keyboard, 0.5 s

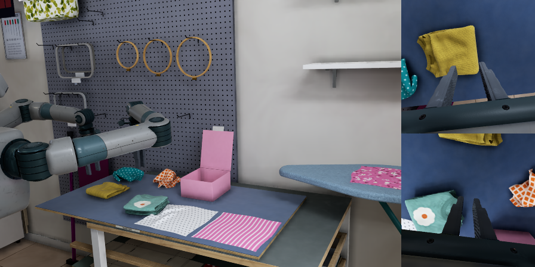R -299 486 1753, 0 100 0, 53 0 85, 20. L -529 515 1796, 5 100 8, -54 9 -84, 46. Base. Camera 657, -1 20 98, 100 4 0

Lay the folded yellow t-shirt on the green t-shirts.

L> d7 f34 s9 i1
